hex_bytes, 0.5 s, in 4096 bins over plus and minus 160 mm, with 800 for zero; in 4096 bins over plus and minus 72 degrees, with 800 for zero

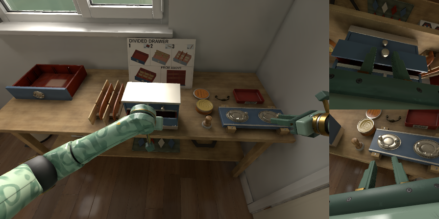R 434 456 359, -30 68 67, 91 0 40, 32. L -59 529 385, 3 85 53, -100 0 6, 32. Base. Head 2 48. Camera 667, 0 75 67, 100 0 0

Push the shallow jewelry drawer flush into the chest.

800800800800800800B577748158DB7F77F3805B4D800800800800800
